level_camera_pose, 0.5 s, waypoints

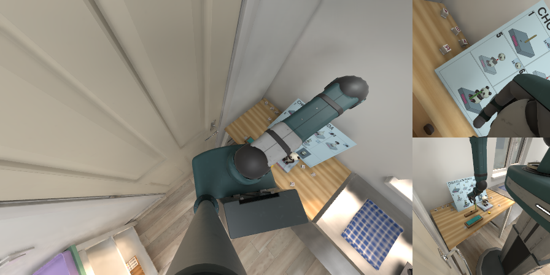R 495 904 334, 13 98 -13, 67 1 74, 7, tips 15 31 125, 15 62 126, 6 43 74. Base. Camera 1027, 0 93 36, 100 0 0
R624726334513598487567501574007t500500500i500500500m500500500 B500500500

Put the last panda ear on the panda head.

R621743338513598489564500577007m500500499
